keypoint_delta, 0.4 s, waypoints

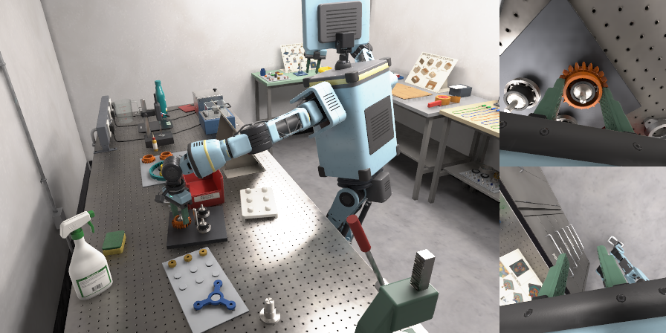R 318 468 2014, -13 98 14, 99 12 7, 41. L -298 776 1113, 0 100 1, -73 -1 69, 51. Base. Camera 833, -2 46 89, 100 5 0

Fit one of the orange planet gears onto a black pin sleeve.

R500500500 L500505500507499493493499506 B500500500
